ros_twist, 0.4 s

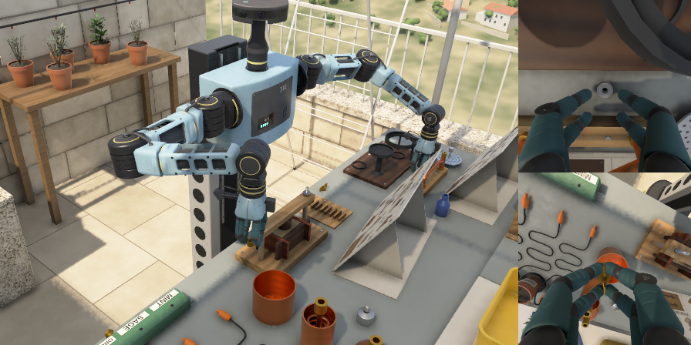R 371 -401 241, 0 0 -100, -41 91 0, 0, tips 18 -7 130, 19 6 130, -19 6 131, -19 -7 130. L 425 543 28, 0 0 -100, 0 100 0, 34, tips 19 25 131, 19 -25 131, -19 -26 131, -19 25 131. Base. Camera 961 -1130 1008, -52 67 -53, 78 63 3

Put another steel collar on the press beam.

right_twist: {linear: {x: 0.000, y: 0.000, z: 0.000}, angular: {x: 0.00, y: 0.00, z: 0.00}}
right_gripper: {position: 0.000}
right_thumb: {thumb_x: 0.000, thumb_y: 0.000, thumb_z: 0.000}
right_index: {index_x: 0.000, index_y: 0.000, index_z: 0.000}
right_middle: {middle_x: 0.000, middle_y: 0.000, middle_z: 0.000}
right_ring: {ring_x: 0.000, ring_y: 0.000, ring_z: 0.000}
left_twist: {linear: {x: 0.001, y: 0.000, z: -0.025}, angular: {x: 0.00, y: 0.00, z: 0.00}}
left_gripper: {position: 0.034}
left_thumb: {thumb_x: 0.000, thumb_y: 0.000, thumb_z: 0.000}
left_index: {index_x: 0.000, index_y: 0.000, index_z: 0.000}
left_middle: {middle_x: 0.000, middle_y: 0.000, middle_z: 0.000}
left_ring: {ring_x: 0.000, ring_y: 0.000, ring_z: 0.000}
cmd_vel: {linear: {x: 0.000, y: 0.000}, angular: {z: 0.000}}
